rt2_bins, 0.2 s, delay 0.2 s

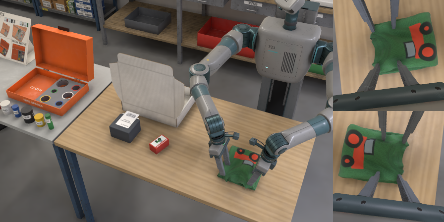R 780 -60 833, 0 26 -97, 100 0 0, 56. L 780 72 832, 1 -26 -96, -100 0 -1, 56. Base. Camera 1888 244 2183, -66 -36 -66, -45 89 -3

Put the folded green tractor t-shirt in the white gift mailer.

0 128 128 124 128 128 128 143 128 128 124 128 128 128 143 128 128 128
